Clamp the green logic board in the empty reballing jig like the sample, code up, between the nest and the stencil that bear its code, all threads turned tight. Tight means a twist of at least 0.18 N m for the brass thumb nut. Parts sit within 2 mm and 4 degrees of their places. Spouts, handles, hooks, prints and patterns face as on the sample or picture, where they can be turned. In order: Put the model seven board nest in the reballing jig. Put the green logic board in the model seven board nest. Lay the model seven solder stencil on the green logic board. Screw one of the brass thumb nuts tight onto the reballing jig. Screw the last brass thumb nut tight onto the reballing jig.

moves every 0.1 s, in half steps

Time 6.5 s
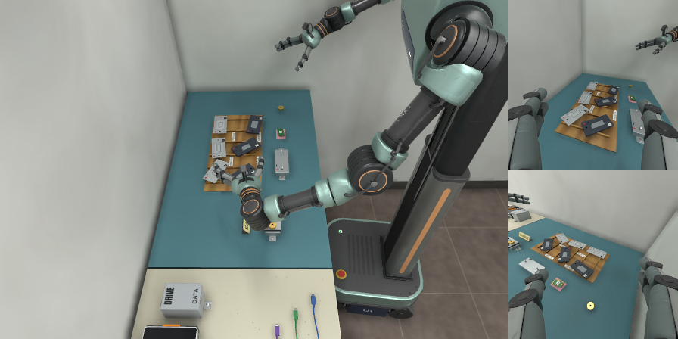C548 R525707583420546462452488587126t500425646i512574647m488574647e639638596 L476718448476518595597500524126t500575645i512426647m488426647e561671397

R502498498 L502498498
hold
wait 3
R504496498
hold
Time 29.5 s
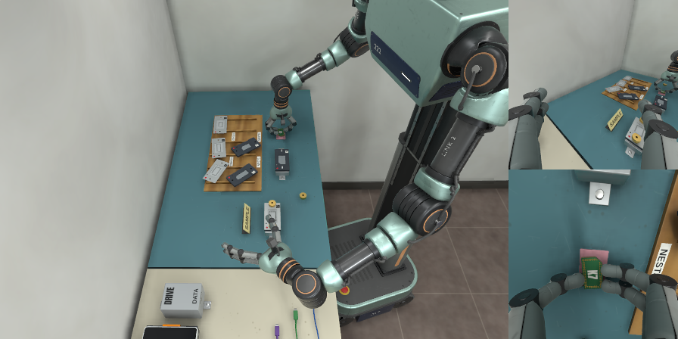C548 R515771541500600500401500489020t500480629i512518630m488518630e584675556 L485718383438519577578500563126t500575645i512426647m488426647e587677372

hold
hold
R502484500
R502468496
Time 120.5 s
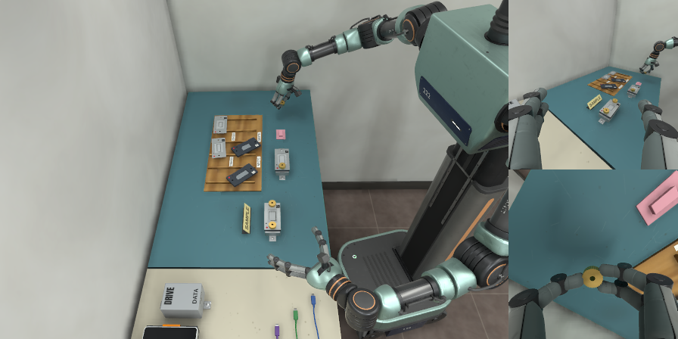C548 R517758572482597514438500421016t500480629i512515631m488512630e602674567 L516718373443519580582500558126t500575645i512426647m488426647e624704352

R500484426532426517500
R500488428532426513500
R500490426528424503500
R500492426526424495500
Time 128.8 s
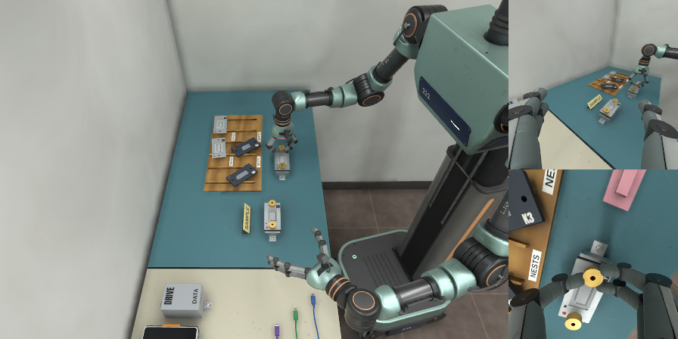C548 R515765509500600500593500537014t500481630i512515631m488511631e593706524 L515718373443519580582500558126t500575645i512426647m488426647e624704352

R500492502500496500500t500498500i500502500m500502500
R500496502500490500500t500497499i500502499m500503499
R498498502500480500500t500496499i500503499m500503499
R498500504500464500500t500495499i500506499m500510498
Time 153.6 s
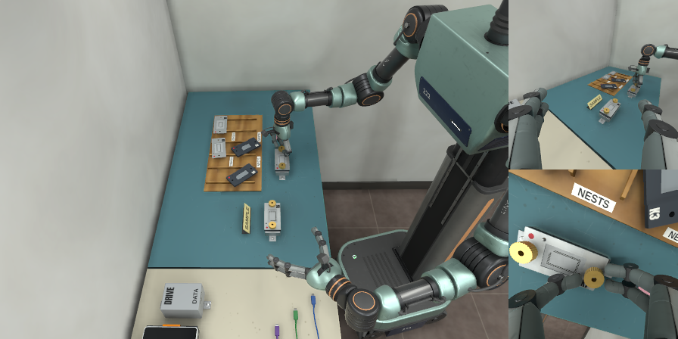C548 R515766509500600499451500587028t500477629i512522631m488522631e593706524 L515718373443519580582500558126t500575645i512426647m488426647e624704352

R502498500500382500500
R502498500500382500500
R502498502500382500500
R502498502500382500500
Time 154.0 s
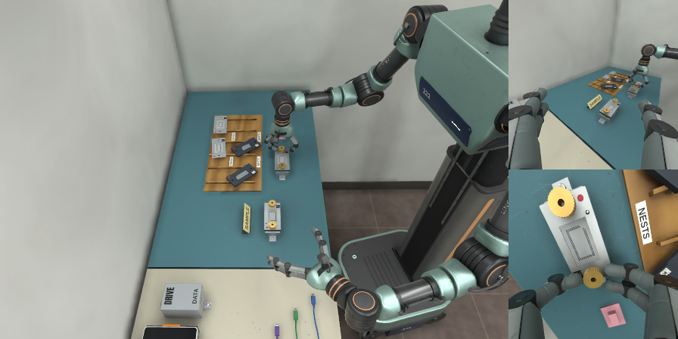C548 R515766509500600500402500522028t500477629i512522631m488522631e593706524 L515718373443519580582500558126t500575645i512426647m488426647e624704352

R502498502500382500500
R502498500500384502500
R502498500498382502500
R502498502500382500500
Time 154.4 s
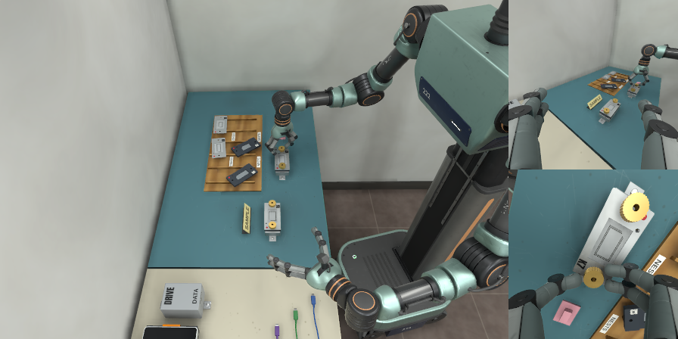C548 R515765509500600500418499443028t500477629i512522631m488522631e593706524 L515718373443519580582500558126t500575645i512426647m488426647e624704352

R500498502500382500500
R500498500500382500500
R500498500500380500500
R502498500500382500500
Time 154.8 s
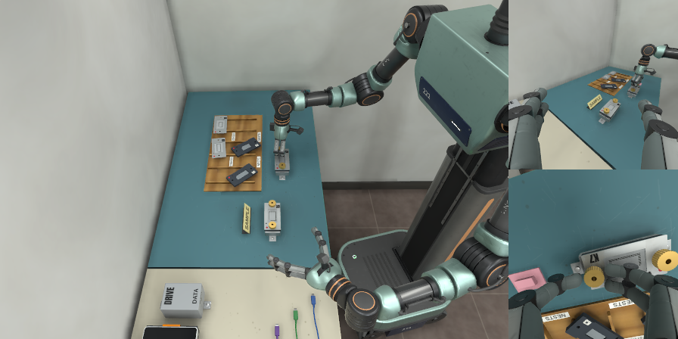C548 R514765510500600500488500401028t500477629i512522631m488522631e593706524 L515718373443519580582500558126t500575645i512426647m488426647e624704352

R502498500500384500500
R502498500500384502500
R500498500500382502500
R500498500500380500500
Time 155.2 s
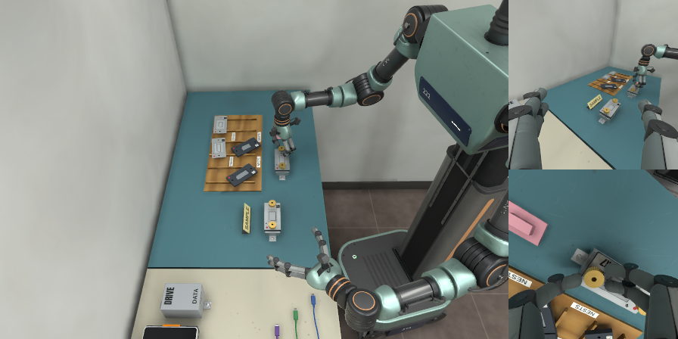C548 R514766510500600500564500423028t500477629i512522631m488522631e593706524 L515718373443519580582500558126t500575645i512426647m488426647e624704352

R500498500500382500500
R502498498500384500500
R502498500500388500500
R502498500500430500500
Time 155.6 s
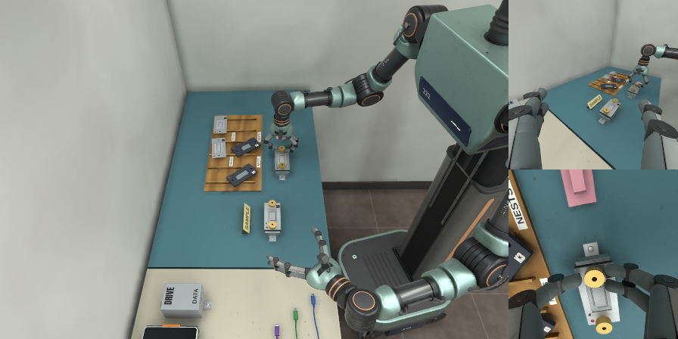C548 R514765509500600500600500494028t500477629i512522631m488522631e593706524 L515718373443519580582500558126t500575645i512426647m488426647e624704352

R502498500500470500500
hold
hold
R502498502500502502500t500506501i500496500m500495500
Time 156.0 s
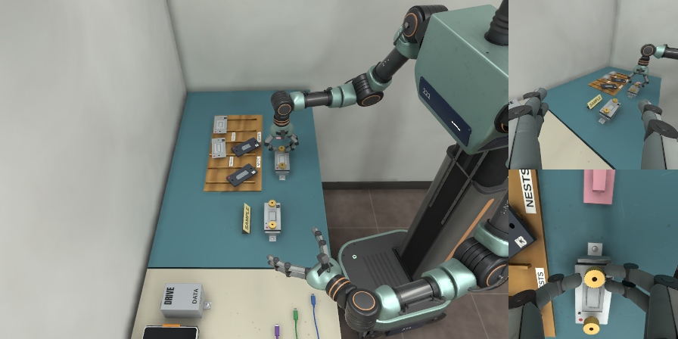C548 R514765509500600500600500508028t500477629i512522631m488522631e592706524 L515718373443519580582500558126t500575645i512426647m488426647e624704352

Ri500495500
R502498502500504500500i500495500m500495500
R502498500t500499500i500495500m500494500
R502498500500504500500i500495500m500500499
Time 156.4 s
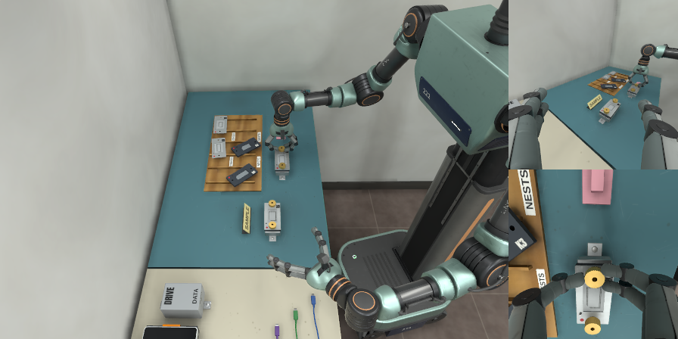C548 R514765509500600500600500505020t500480630i512517631m488518632e593706524 L515718373443519580582500558126t500575645i512426647m488426647e624704352

R502500500500506500500t500502498i500497499m500496498
R500498500500518500500t500511494i500492496m500491495
R500498500500536500500t500518489i500488492m500485492
R500498500500570500500t500514492i500490494m500488494
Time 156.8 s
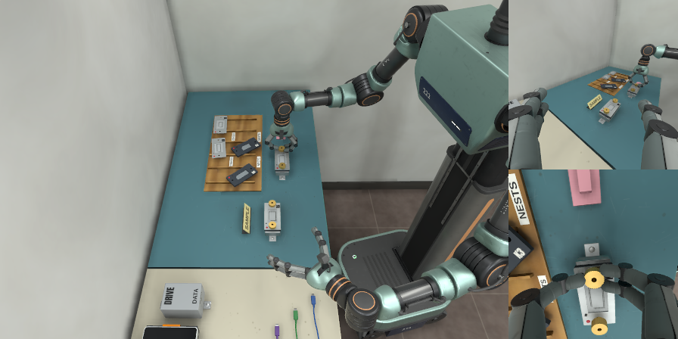C548 R514766510500600500599500487018t500482629i512516631m488517631e593706524 L515718373443519580582500558126t500575645i512426647m488426647e624704352

R502498500500600500500t500515492i500487493m500486493
R502498500500614500500t500517490i500485492m500484492
R502498500500616502500t500518489i500484491m500483491
R502498500500616502500t500519488i500483490m500482490
